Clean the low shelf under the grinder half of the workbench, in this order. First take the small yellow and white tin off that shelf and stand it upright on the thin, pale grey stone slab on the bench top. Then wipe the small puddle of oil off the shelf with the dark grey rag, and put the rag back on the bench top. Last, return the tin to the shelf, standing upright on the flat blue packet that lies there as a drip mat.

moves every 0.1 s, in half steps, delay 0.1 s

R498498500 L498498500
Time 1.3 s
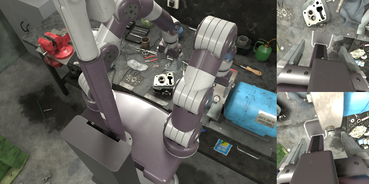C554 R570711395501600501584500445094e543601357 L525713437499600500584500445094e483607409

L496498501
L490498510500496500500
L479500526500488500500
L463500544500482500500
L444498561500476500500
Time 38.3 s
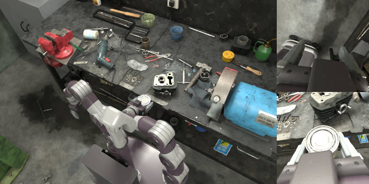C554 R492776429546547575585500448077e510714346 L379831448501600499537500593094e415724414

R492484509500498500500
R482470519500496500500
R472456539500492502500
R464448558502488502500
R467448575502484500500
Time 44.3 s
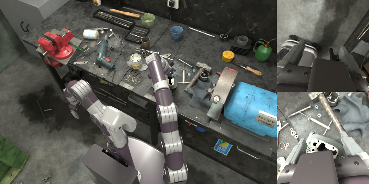C554 R542755456550583525544501410094e520724376 L379831448501600499537500593094e415724414

R571512446493536515500
R569514446493536515500
R567516448495534515500
R562516451495532515500
R558516454497530514500
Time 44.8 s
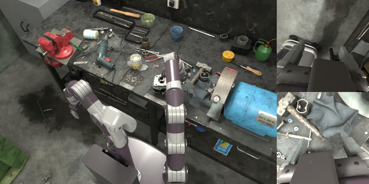C554 R558759444544590508517500401094e528722373 L379831448501600499537500593094e415724414

R546512464498524510500
R531508475499518506500
R515504487
R505500495500502502500
hold
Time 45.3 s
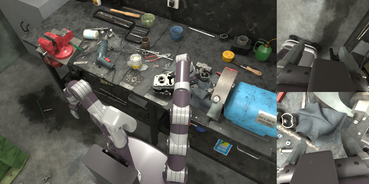C554 R565761439539592502504500400094e532721372 L379831448501600499537500593094e415725414

hold
hold
hold
R509514498
R519532497
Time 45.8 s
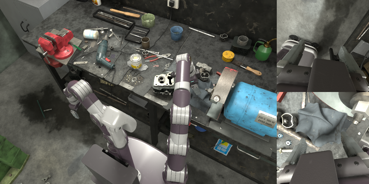C554 R565763439539592502504500400094e532721372 L379831448501600499537500593094e415724414

R529550497
R535564499
R533568498
R527564497
R519550497
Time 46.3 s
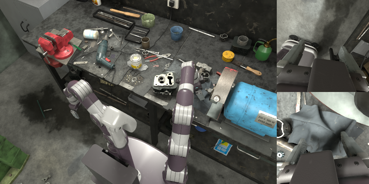C554 R573779439539592501504500400094e535722372 L379831448501600499537500593094e415725414

R513534498
R505516497
R502504498
hold
hold
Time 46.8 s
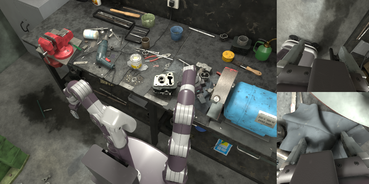C554 R575783439539592501504500400094e536722372 L379831448501600499537500593094e415724414

hold
hold
R500504498500500500490
R500504498500500500490
R502504498502500500490
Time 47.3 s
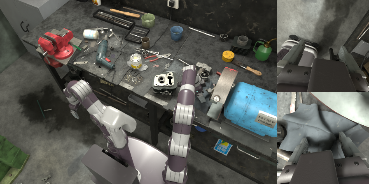C554 R575783439539592501504499400084e536722373 L379831448501600499537500593094e415724414

R502504500502500500490
R500504500502500500490
R500504500500500500490
R500504500500500500490
R502504502502500500490
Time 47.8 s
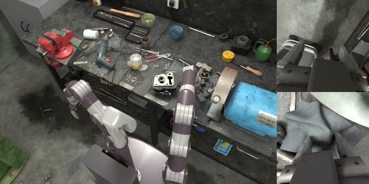C554 R575783439539592501504499400056e536722373 L379831448501600499537500593094e415725414

R502504502502500500490
R500504500502500500490
R500504500502500500490
R500504500502500500490
R502504502502500502490
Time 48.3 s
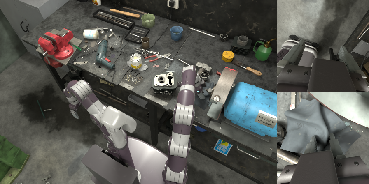C554 R575783439540592501504500400036e536722372 L379831448501600499537500593094e415725414

R502504502502500502490
R502504502502500500490
R500504500502500500490
R500504500500500500491
R500504500500500500492
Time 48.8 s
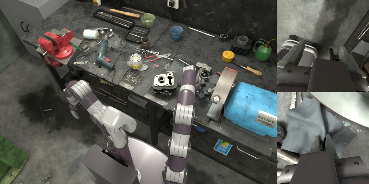C554 R575783439539592501504500400008e536722372 L379831448501600499537500593094e415725414

R502504502502500500495
hold
hold
hold
R500488500
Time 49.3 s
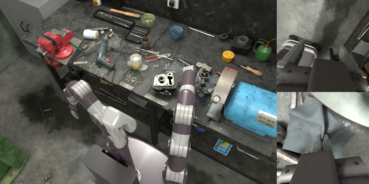C554 R575783439539592502504500400006e536722372 L379831448501600499537500593094e415725414

R496468499
R492438499500500500500
R485416495
R477406492500500498500
R468406488499498496500
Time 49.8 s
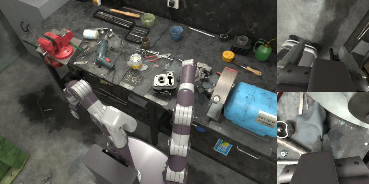C554 R571766439540592502504501400006e534721371 L379831448501600499537500593094e415725414

R449420480499496496500
R430440470499496494500
R420476460500494492500
R417512454500494490500
R422538449500494490500
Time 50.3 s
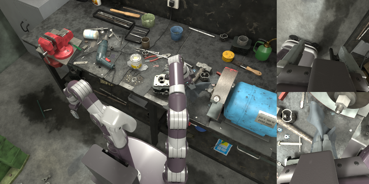C554 R553756431547588504509500400006e526716361 L379831448501600499537500593094e415724414

R431552446501494492500
R440558440501492492500
R448558433500492492500
R460556423500492492500
R473554417499494494500
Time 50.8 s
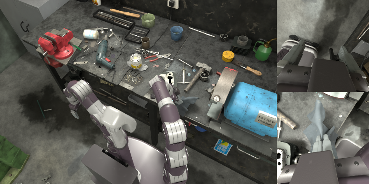C554 R538771415554583509516500401006e523712344 L379831448501600499537500593094e415724414

R483552417501494496500
R490548423500494500500
R497538438498494502500
R500526457497496504500
R500514478
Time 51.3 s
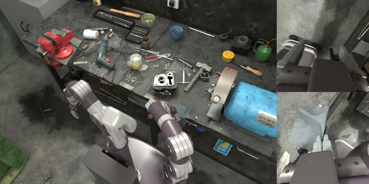C554 R535782397555583513522500402006e527711330 L379830448501600499537500593094e415725414

hold
hold
hold
hold
hold
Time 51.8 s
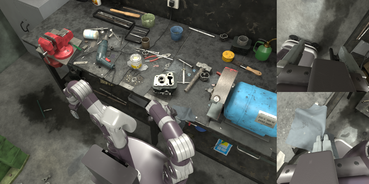C554 R535782396554583512522500402006e527711330 L379831448501600499537500593094e415725414

R502502500
hold
hold
hold
hold
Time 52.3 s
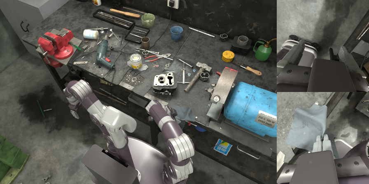C554 R535783397554583512522500402006e527711330 L379831448501600499537500593094e415725414

hold
hold
hold
R502506500 L500504500
R502512500e500510502 L500512500e500514500
